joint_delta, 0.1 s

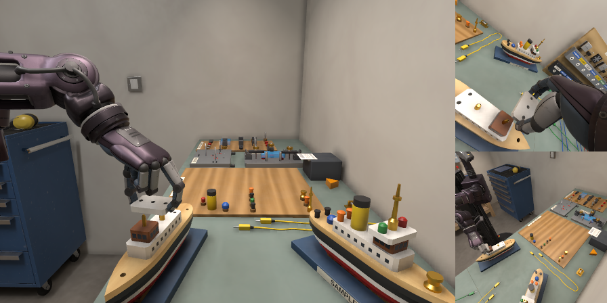R joints 77 135 -79 111 71 -62 51, 154 -620 181, 1 -1 -100, 39 -92 2, 53, tips 13 7 105, 20 72 105, 5 72 105, -8 36 47, -19 35 42. Torso joints 651. Base. Camera -74 -938 357, 77 59 -26, 60 -80 -1

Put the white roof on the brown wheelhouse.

R499501499508496497507485t500519498i499490499m500491499r500499501l500500500
